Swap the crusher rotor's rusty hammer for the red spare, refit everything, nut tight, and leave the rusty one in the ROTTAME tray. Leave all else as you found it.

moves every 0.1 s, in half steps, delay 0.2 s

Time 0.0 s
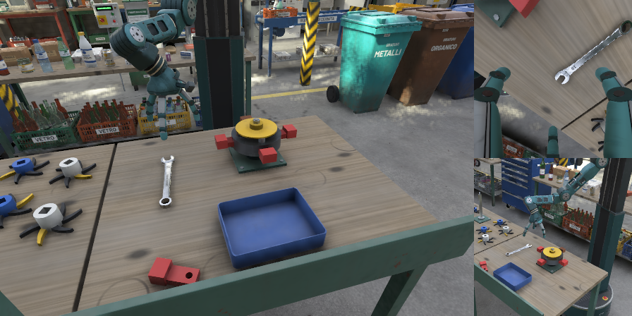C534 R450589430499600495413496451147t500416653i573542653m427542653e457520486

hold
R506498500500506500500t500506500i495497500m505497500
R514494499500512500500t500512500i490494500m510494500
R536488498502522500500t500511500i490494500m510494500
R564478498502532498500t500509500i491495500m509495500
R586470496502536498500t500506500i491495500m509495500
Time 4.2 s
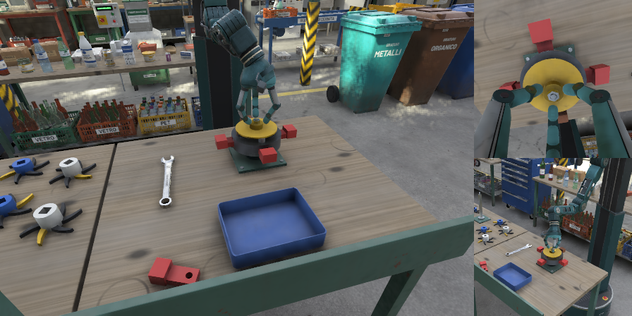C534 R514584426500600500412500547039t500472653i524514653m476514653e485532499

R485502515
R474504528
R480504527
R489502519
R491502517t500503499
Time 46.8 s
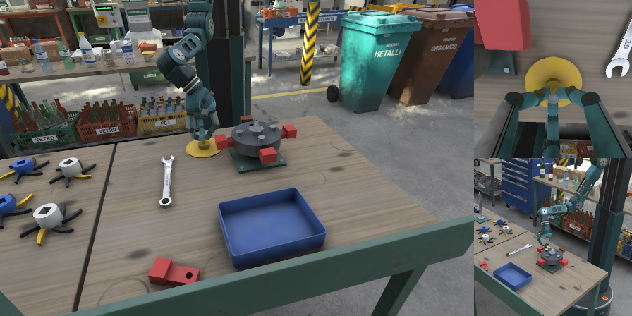C534 R472607441500600503403499525012t500486652i513507652m486508652e469536507

Rt500500501i499500500m501500500
R500500500t500499500i501500500m499500500
Rt500499499i501501499m499501499
Rt500499499i501501499m499501499
Rt500498499i502501499m498501499
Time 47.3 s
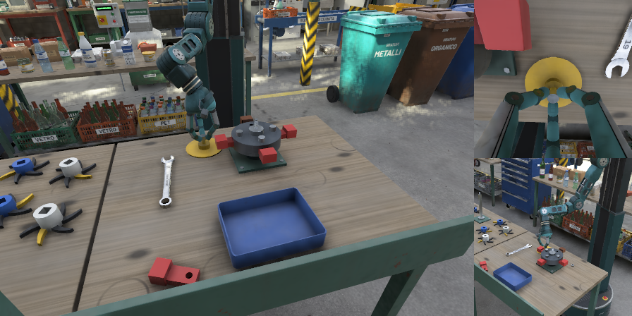C534 R472607441500600503403499525017t500484653i514508652m485509653e469536507

Rt500491500i507504500m493504500
Rt500490500i508505501m492504501
Rm495503501
hold
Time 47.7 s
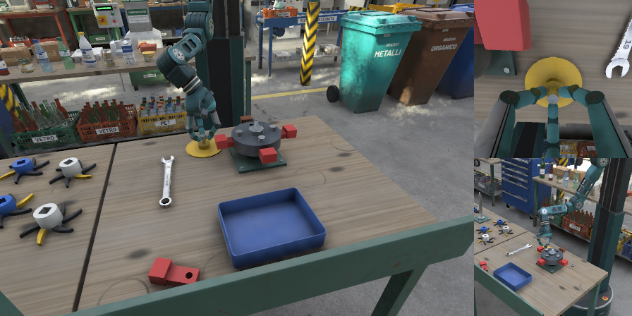C534 R472607441500600503403499525027t500478652i519511652m480511652e469536507

hold
hold
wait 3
R500490500t500494500i505503500m494503500
R500476500t500489500i510506500m490506500
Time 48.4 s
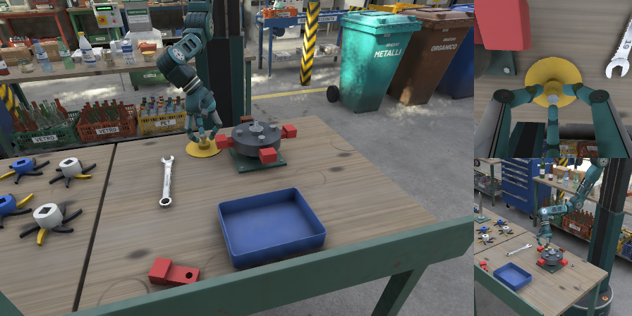C534 R472607441500600503403499525037t500473652i523513652m477513652e469536507

R500458502496498500500t500489500i510506500m490506500
R506442504492492503500
R525432514476476506500
R546428527461460511500
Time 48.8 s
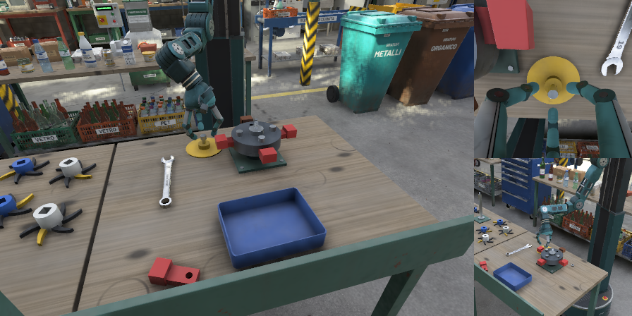C534 R472602441500600501403500524055t500463652i531518653m469518653e469537508

R563428540451450513500
R573426545449446514500
R577428547447446514500
R579430545447446514500
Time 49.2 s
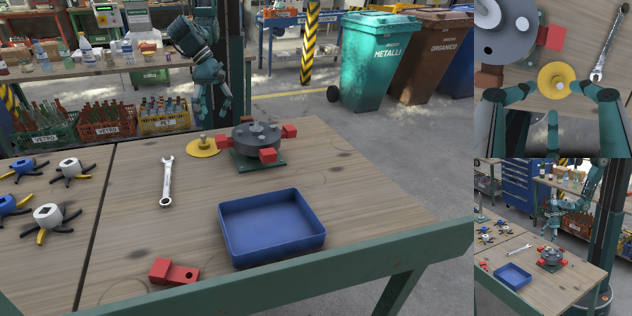C534 R480586445496597475400496499062t500461652i534520653m466520653e474542524

R575436541447444514500
R569444539447444514500
R552458530455454511500
R531474518466466506500
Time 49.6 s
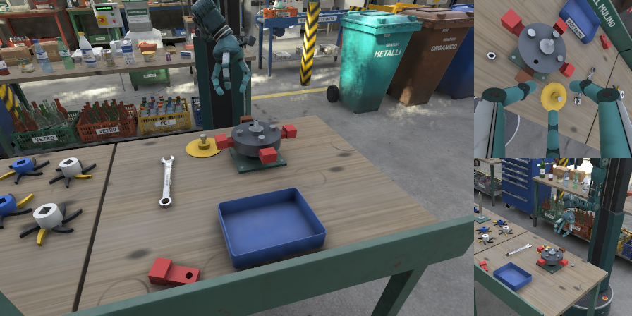C534 R497570454504579439409477465062t500461652i534520653m466520653e477543545

R513490507482482503500
hold
R500500498500498500500
hold
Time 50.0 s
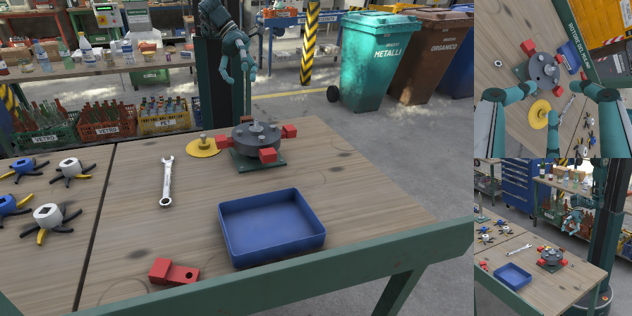C534 R505564458518562423422461450062t500461652i534520653m466520653e475542556

R500500500500500500500
hold
B496500500
B490500500
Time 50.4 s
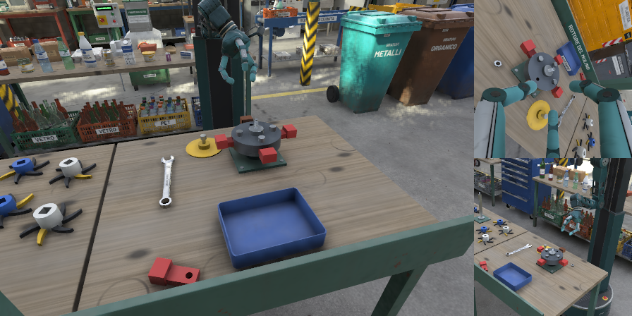C534 R505564458518562423423461450062t500461652i534520653m466520653e475542555

B488500500
B493500500
hold
hold
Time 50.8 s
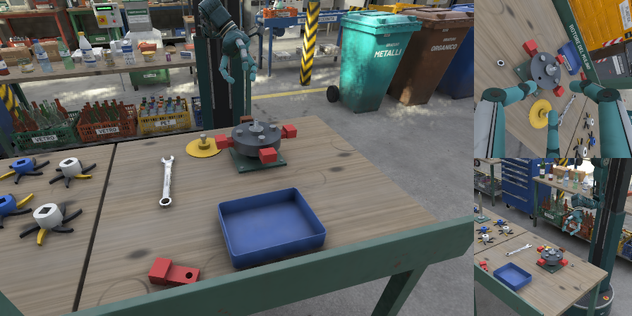C534 R505564461518562424423461450062t500461652i534520653m466520653e476542559

hold
hold
hold
hold
